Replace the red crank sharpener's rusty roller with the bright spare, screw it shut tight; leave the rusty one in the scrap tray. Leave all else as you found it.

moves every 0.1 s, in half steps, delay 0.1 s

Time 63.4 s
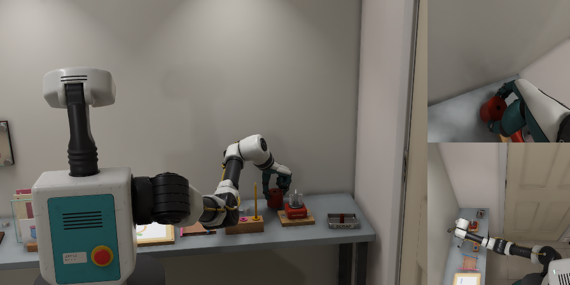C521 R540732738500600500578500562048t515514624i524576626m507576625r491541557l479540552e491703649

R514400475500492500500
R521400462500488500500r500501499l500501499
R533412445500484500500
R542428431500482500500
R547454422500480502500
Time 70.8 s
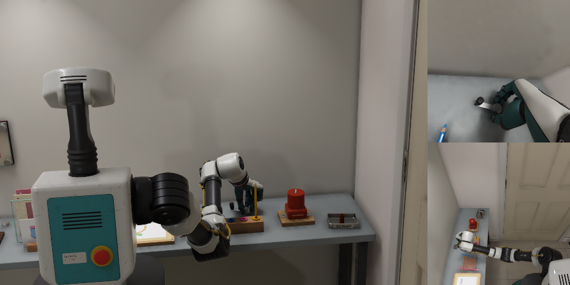C521 R514743732500600500557500582018t515530625i524563625m507563626r490540567l478539559e485721637

Ri500496500m500500499
Rt500507498i500499499m500496498r500500499
Rt501518495i499495498m499491497r500500497l501500498
Rt502520495i499495498
Rt502520494i498492498m499490497r500500497l501501497
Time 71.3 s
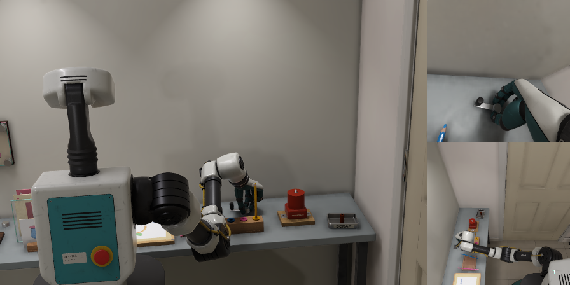C521 R514743732500600500557500582015t515532624i524561625m506562625r490540565l478539559e485721637

Rt502520494i498490497m500489496r500500497
Rr500500497l501500498
Rt501519493r500500497l500500498
Rr500500497l500500498
R498490498
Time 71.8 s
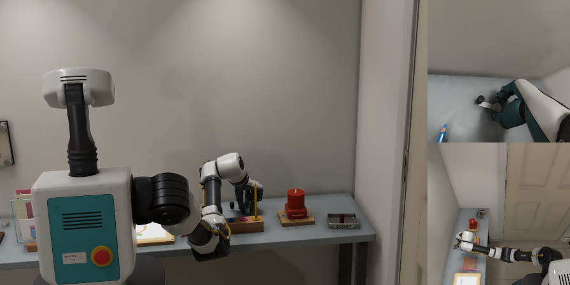C521 R514743732500600500557500582014t516533625i523561625m506562626r490540561l479540555e485721637

R498478498r500501497l500501498
R500458498502498500500
R504438496
R515420491502496502500m499489495r500501499l500501498
R529406487502494502500t501521492m499488494
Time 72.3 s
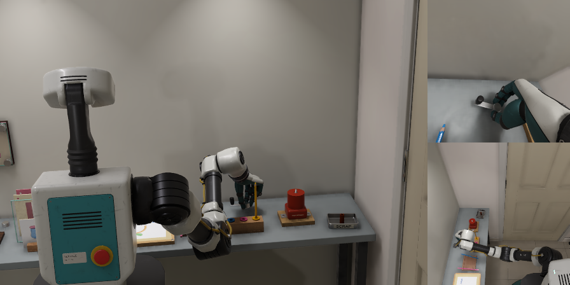C521 R515737732500600500556500583014t516533624i523561625m506562626r490541557l479541552e486719638

R546404478504490504500t501524491i498488496m499487494r499501499
R563410469504490504500t502526490i498487495m500486494r499501499
R578426463504488504500t502527489r500501499
R588440460504488504500r500501499
R594460456503488506500i498487495m499485493
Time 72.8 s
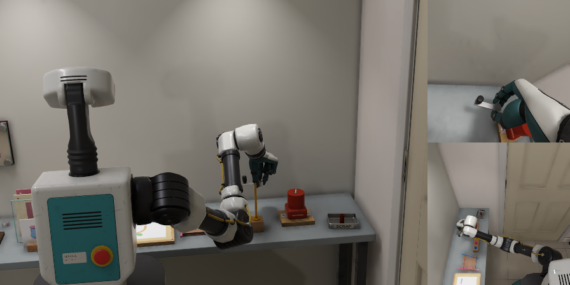C521 R528716726497600503550499587013t516533624i524561625m506561625r490542556l478542551e502711637

R598474455505488507500
R590490458505486507500
R573504464504488504500
R546516476504490504500
R521522488
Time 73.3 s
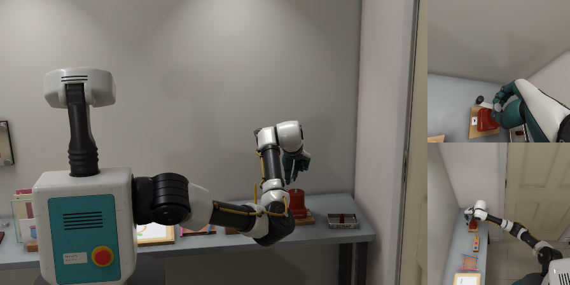C521 R551711716492600505540499592013t516533624i524560625m506561625r490543556l478542551e527699621

R507518495
hold
R498498498
hold
hold
hold
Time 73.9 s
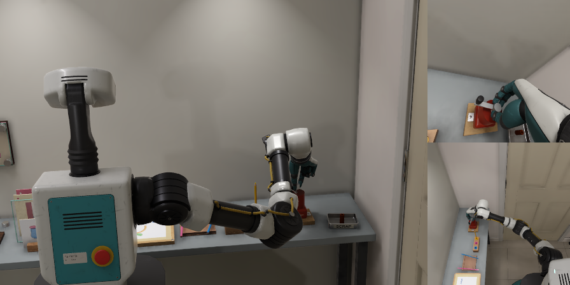C521 R554715715490599506538498593013t516533624i524560625m506561625r490543556l478542551e529698617

R498498498
R498500498
R498502498
R498502498
R496502498
R496504498
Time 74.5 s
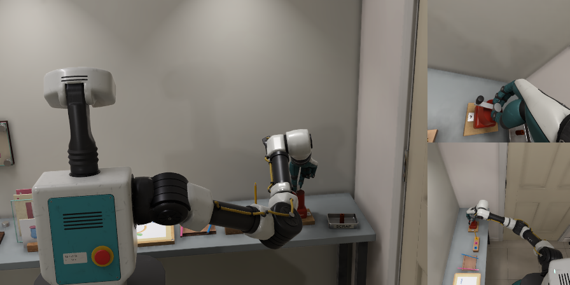C521 R554717715490599506538498593013t516533624i524560625m506561625r490543556l478542551e529698617

R498506498
R498504498
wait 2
Rt500514496i499493498m500492497
Rt500499500i500499500m500499500
Rt500498500i500502500m500502500
Rt500496500i500504500m500504500
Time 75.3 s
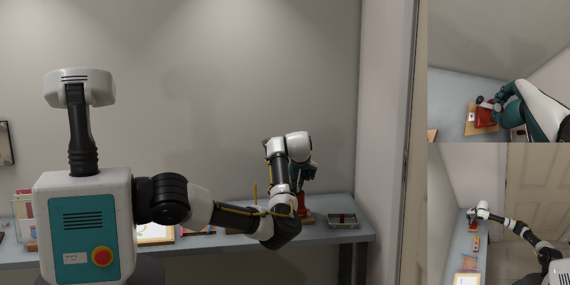C521 R554718715490599506538498593015t516531625i524561625m506562626r490543556l478542551e529699616

Rt500492500i500509500m500508500r500499502l500499501
R498492498m500508500r500498506l501498505
R496480498498498496500t500496500i499504500m500504500r500499505l500499504
R492470499497498494500r500499503l501498504
R476472500493500489500r500500502l500499504
